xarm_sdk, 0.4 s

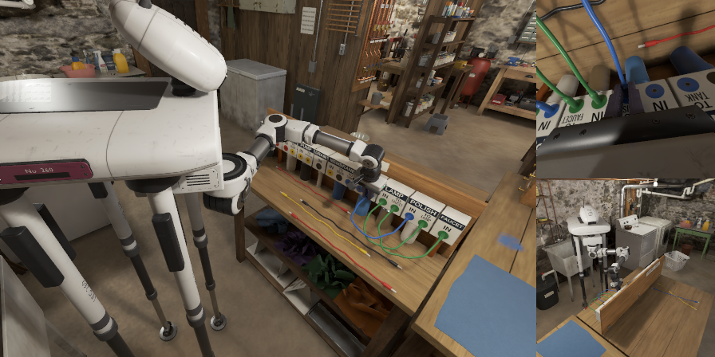R 795 97 1001, 30 17 -94, -51 86 -1, 11. Base. Camera 244 -576 1625, 17 79 -59, 98 -18 4
arm.set_servo_cartesian([794.8, 97.4, 1001.4, -179.7, 20.3, -149.1])
arm.set_gripper_position(86)
base.move(0.0, 0.0, 0.0)

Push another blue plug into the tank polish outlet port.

arm.set_servo_cartesian([802.3, 103.1, 1000.8, -179.4, 21.5, -148.7])
arm.set_gripper_position(3)
base.move(0.2, 0.1, 0.0)
